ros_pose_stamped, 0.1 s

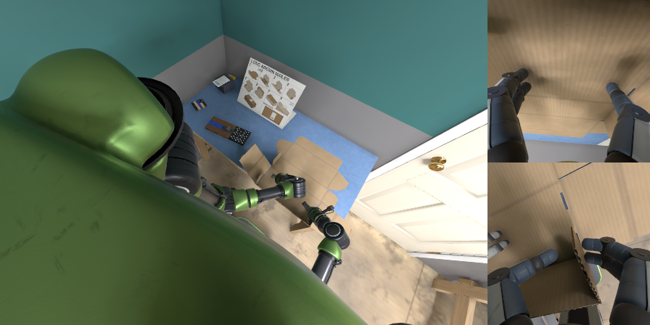R 396 -148 908, 29 -1 -96, -28 -96 -7, 33, tips 0 -24 127, 12 25 130, -12 28 131. L 454 59 869, 28 -3 -96, 0 100 -3, 117, tips 0 68 145, 12 -67 146, -12 -66 147. Base. Camera 76 39 1778, 34 28 -90, 64 -77 0
right_pose: {position: {x: 0.3956, y: -0.1479, z: 0.9081}, orientation: {x: -0.979, y: 0.143, z: -0.147, w: 0.017}}
right_gripper: {position: 0.0334}
right_thumb: {thumb_x: 0.0000, thumb_y: -0.0237, thumb_z: 0.1274}
right_index: {index_x: 0.0115, index_y: 0.0253, index_z: 0.1297}
right_middle: {middle_x: -0.0115, middle_y: 0.0282, middle_z: 0.1311}
left_pose: {position: {x: 0.4541, y: 0.0591, z: 0.8694}, orientation: {x: 0.000, y: 0.990, z: -0.014, w: 0.140}}
left_gripper: {position: 0.1175}
left_thumb: {thumb_x: 0.0000, thumb_y: 0.0680, thumb_z: 0.1453}
left_index: {index_x: 0.0115, index_y: -0.0666, index_z: 0.1461}
left_middle: {middle_x: -0.0115, middle_y: -0.0665, middle_z: 0.1467}
base: {forward: 0.0000, left: 0.0000, turn_left: 0.000}

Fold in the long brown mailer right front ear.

right_pose: {position: {x: 0.3825, y: -0.1084, z: 0.9049}, orientation: {x: -0.989, y: 0.027, z: -0.145, w: 0.003}}
right_gripper: {position: 0.0414}
right_thumb: {thumb_x: 0.0000, thumb_y: -0.0301, thumb_z: 0.1292}
right_index: {index_x: 0.0115, index_y: 0.0288, index_z: 0.1303}
right_middle: {middle_x: -0.0115, middle_y: 0.0285, middle_z: 0.1303}
left_pose: {position: {x: 0.4519, y: 0.0602, z: 0.8583}, orientation: {x: 0.002, y: 0.991, z: 0.000, w: 0.137}}
left_gripper: {position: 0.1024}
left_thumb: {thumb_x: 0.0000, thumb_y: 0.0630, thumb_z: 0.1463}
left_index: {index_x: 0.0115, index_y: -0.0638, index_z: 0.1475}
left_middle: {middle_x: -0.0115, middle_y: -0.0664, middle_z: 0.1468}
base: {forward: 0.0001, left: 0.0001, turn_left: 0.000}
